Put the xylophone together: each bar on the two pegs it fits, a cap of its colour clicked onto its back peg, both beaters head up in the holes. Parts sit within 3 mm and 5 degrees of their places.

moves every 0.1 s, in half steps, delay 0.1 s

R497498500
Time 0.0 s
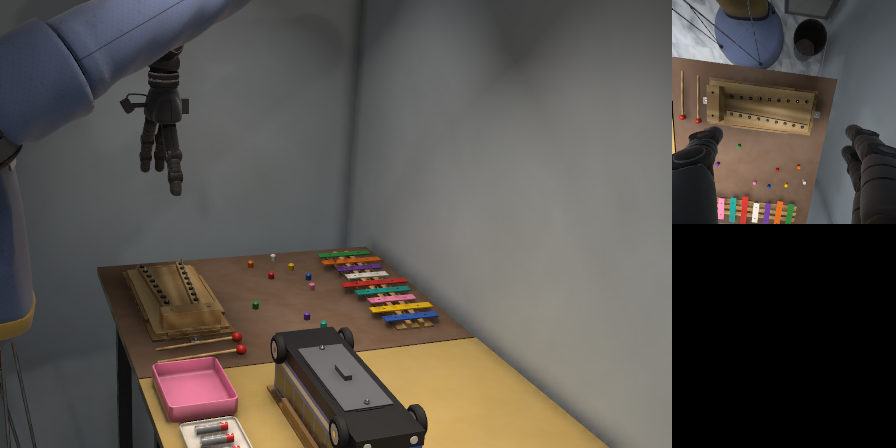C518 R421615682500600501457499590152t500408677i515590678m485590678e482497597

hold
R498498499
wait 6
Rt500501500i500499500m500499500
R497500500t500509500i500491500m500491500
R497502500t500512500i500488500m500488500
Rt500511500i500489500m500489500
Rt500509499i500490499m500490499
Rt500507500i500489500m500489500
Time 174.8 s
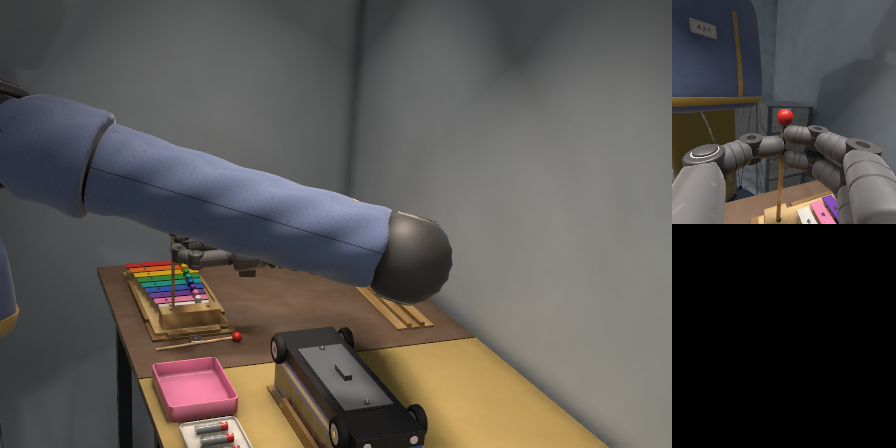C518 R435637630400500497497499600000t500489658i515509660m485509659e528594519

R489512501500502500500
R493516499
R497516499
R498508501
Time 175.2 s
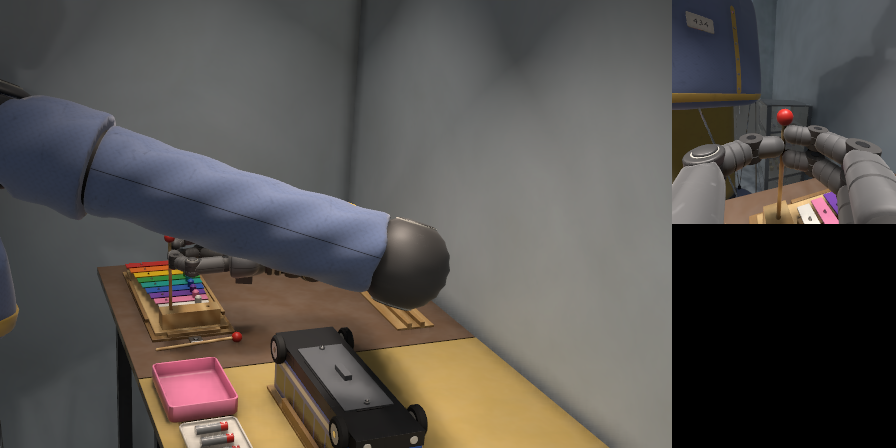C518 R434640630400500498498500600000t500489658i515509660m485509659e527596519

Rt500504498i500495497
hold
hold
hold
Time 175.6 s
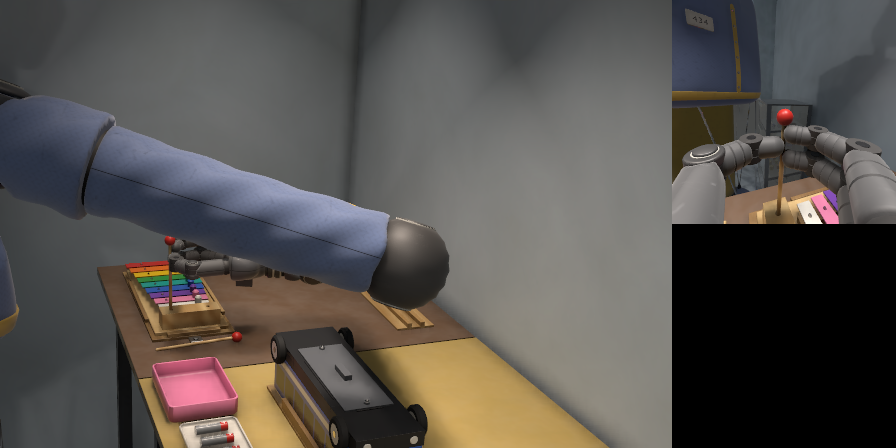C518 R434641630400500498498500600000t500488658i515509660m485509659e527596520

R499510498501500502500
R501522497503500503500
R500528496504500505500
R500524496504500505500t500503499i500496498e501498511
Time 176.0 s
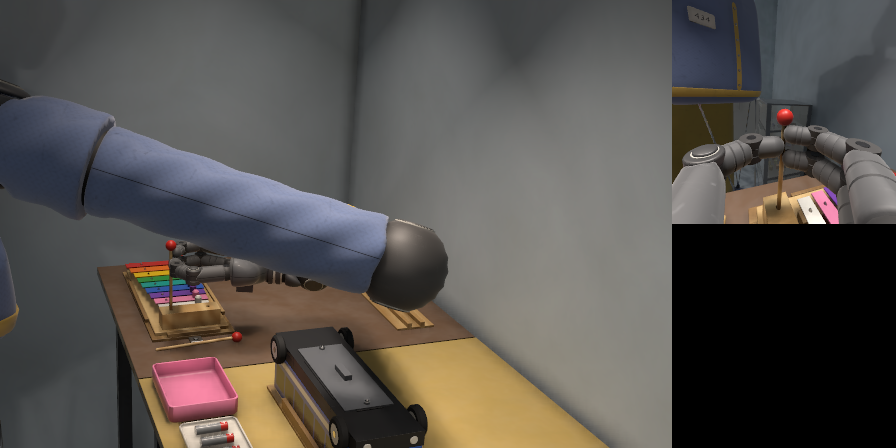C518 R434644630400499498498498600000t500488658i515509660m485509659e527597520

R499514498t500501499i500499499m500498499e502492510
Rt500499500i500501500m500501500e501496506
Rt500498500i500502500m500502500
R497498499t500496500i500504500m500504500
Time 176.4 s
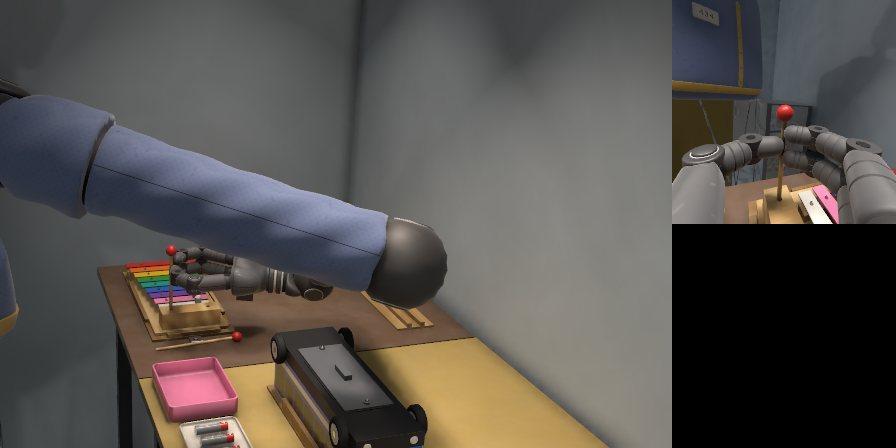C518 R435647629400497498498496600000t500488659i515509660m485509659e527597522

Rt500492500i500509500m500508500
Rt500491500i500511500m500510501
Rm500509501
hold
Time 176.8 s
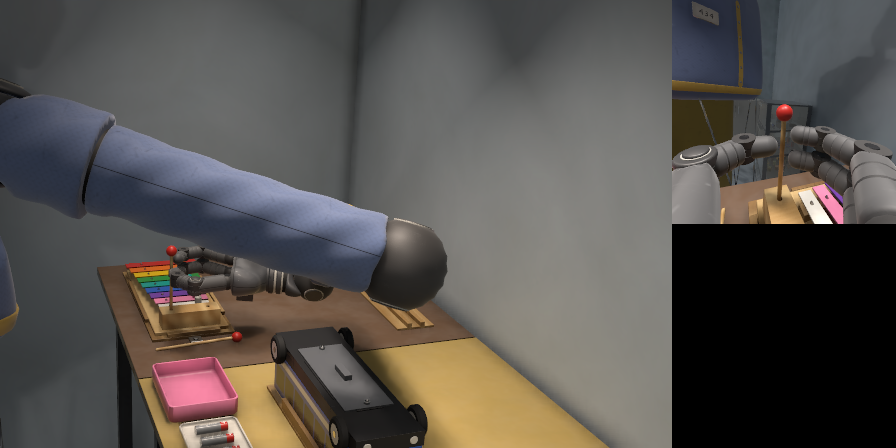C518 R435647629400497498498496600016t500479659i515518660m485518660e527597521

hold
hold
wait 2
R509498500
R521498502
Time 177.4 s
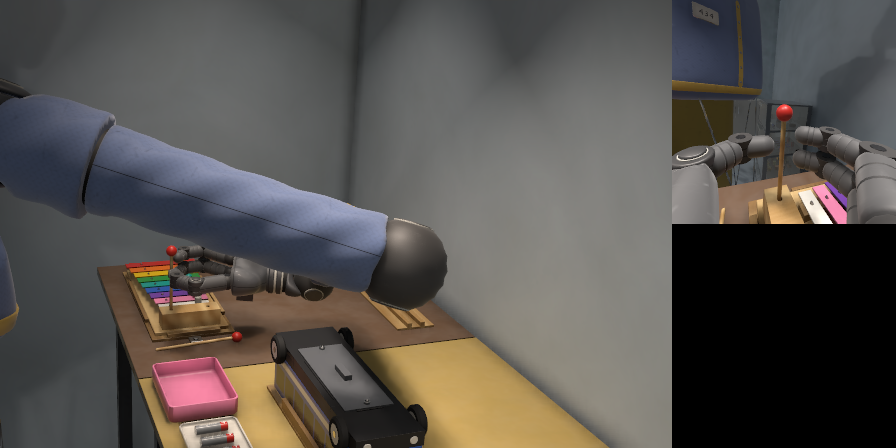C518 R435647629400497498498496600022t500477659i515522660m485522660e527597521

R533496500
R538498500
R531498501
R521496502
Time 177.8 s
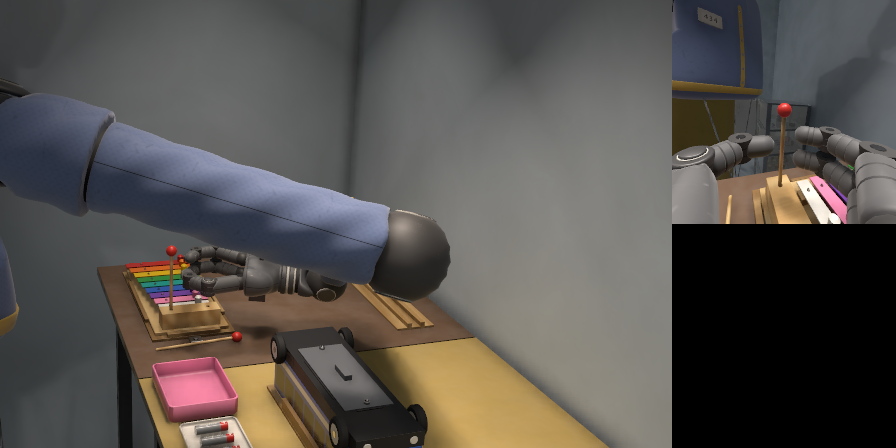C518 R441647629400497498498496600022t500477659i515522660m485522660e528594522

R509498500
hold
hold
hold
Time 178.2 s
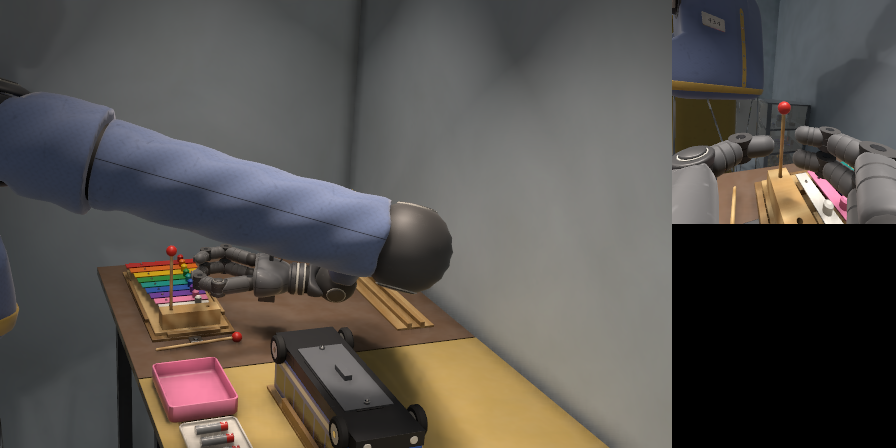C518 R445647629400497498498496600022t500477659i515522660m485522660e528592523

hold
R506500499511500491500
R513504500524498480500
R517508499541496466500e514428516
R517514499558492454500e513420509
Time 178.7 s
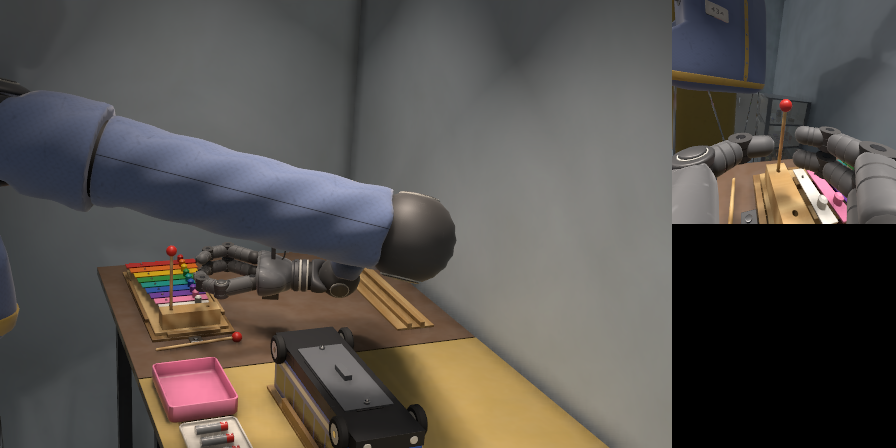C518 R447648629400504497497488599022t500477659i515522660m485522660e529587524

R520518495567484445500e511420506
R521518497569476440500e510418507
R521520497567468439500e505410511
R519518498562462439500
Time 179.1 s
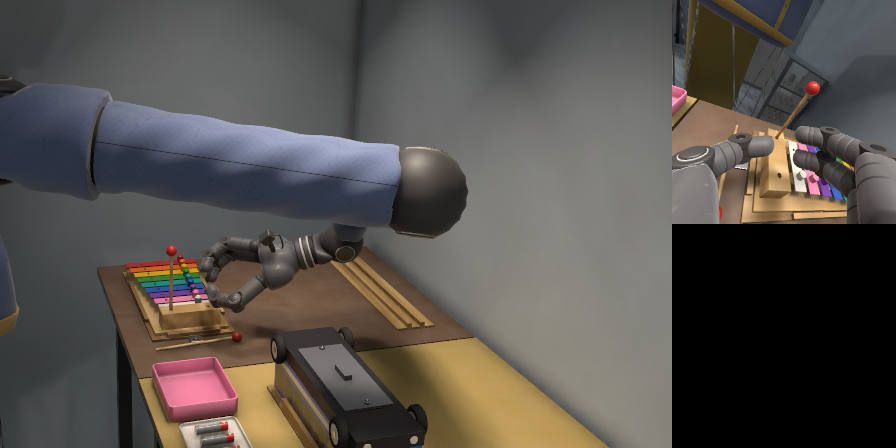C518 R451653629409540498476450583022t500477659i515522660m485522660e531571525

R519518498556456439500
R519520498553450438500
R519520498546444437500
R516522497540440438500e488432551
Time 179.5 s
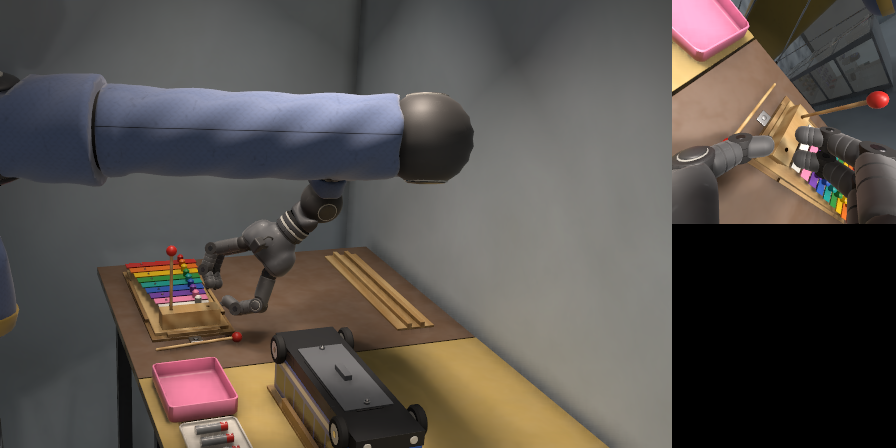C518 R457659629435576498431442543022t500477659i515522660m485522660e532554528

R514522498532436439500e487432563
R514522498525436440500e481442575
R513518499517442446500
R508516498511450456500
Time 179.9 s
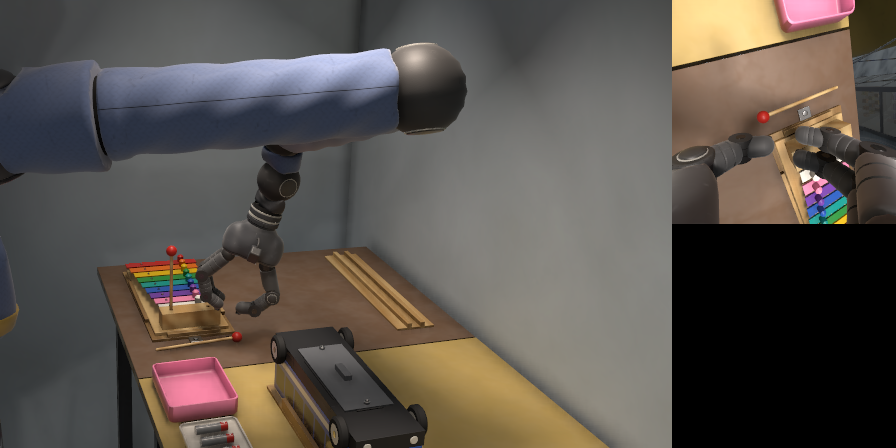C518 R462665628474596499404474493022t500477659i515522660m485522660e529541540

R504512498505464467500
R501508497501476478500
R499502498499488489500
R496500500500496496500
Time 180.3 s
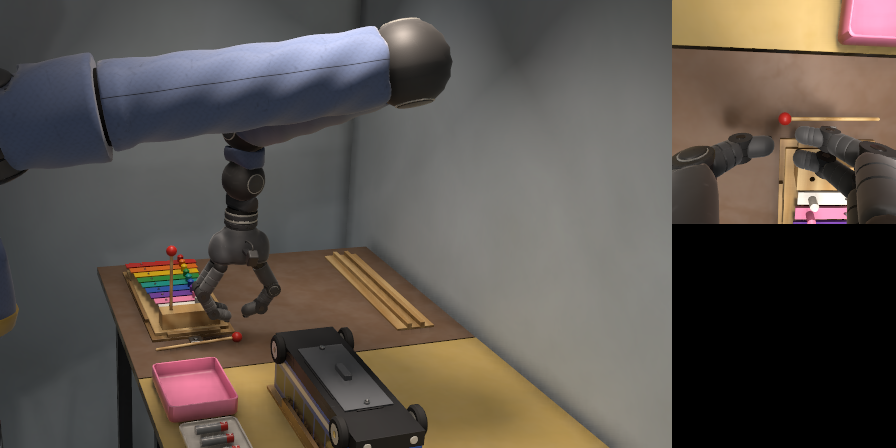C518 R465668628498600500406499465022t500477659i515522660m485522660e526536552

hold
hold
R497498499
hold
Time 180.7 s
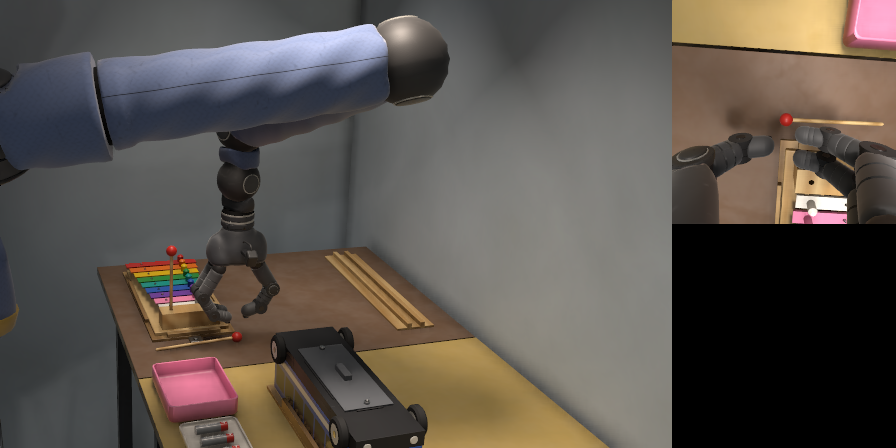C518 R465668628500600500407500463022t500477659i515522660m485522660e525535553

R500504496
R505512487
R508522479
R508530479e509520481
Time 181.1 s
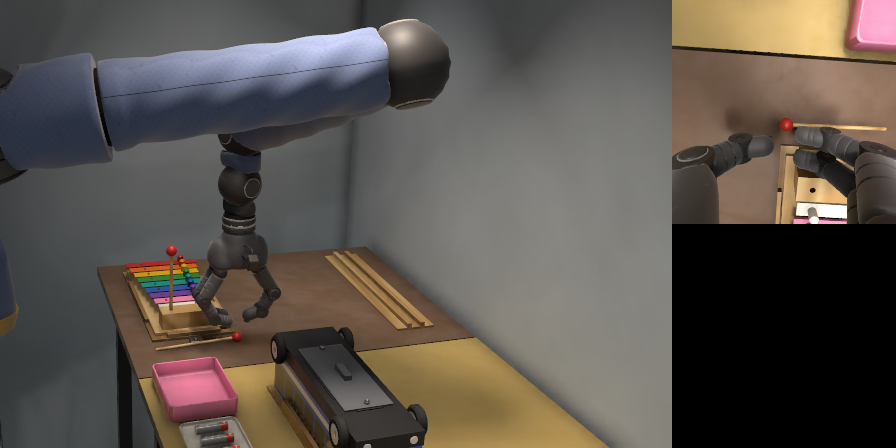C518 R466670626500600500407500463022t500477659i515522660m485522660e526537552

R505532487500498500500e508520488
R501528493e506520493
R507518501e503516497
R522506510e504506489
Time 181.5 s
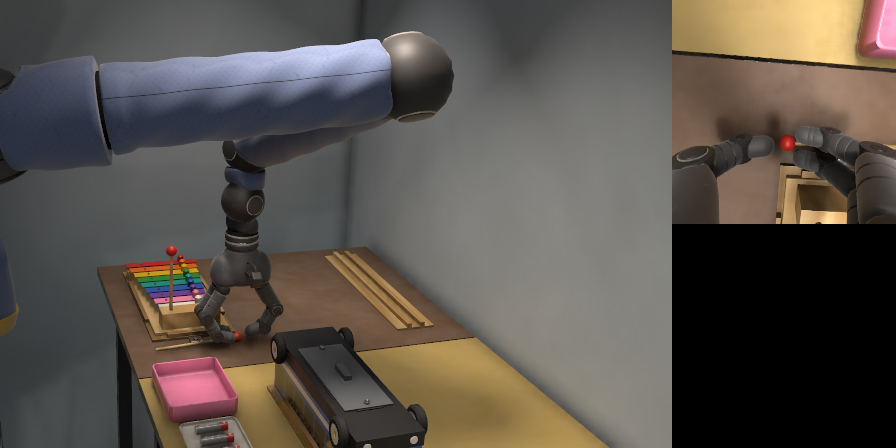C518 R467677623500600500407500462022t500477659i515522660m485522660e527540550

R536498516
R544496519
R544496519
R536496516
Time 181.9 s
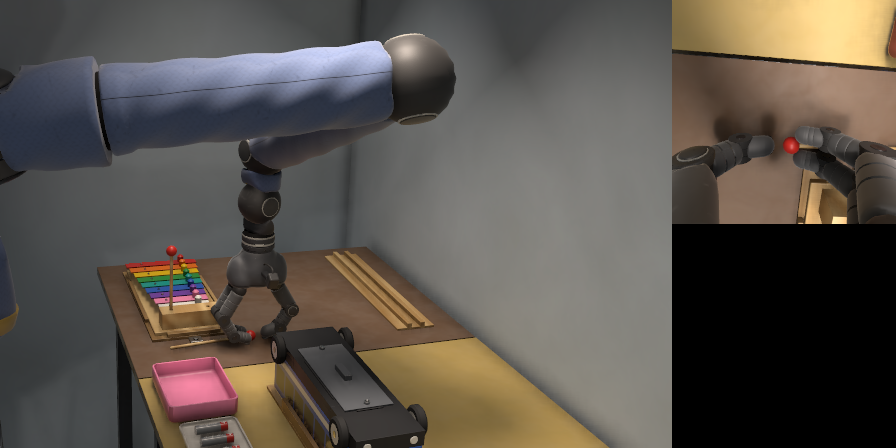C518 R475677627500600500407500462022t500477659i515522660m485522660e527541548

R523486512
R509470505502496499500
R496462500502478499500t500502499i500499499m500499499e497474493
R486468493500448500500t500504499i500497499m500497499e494470501
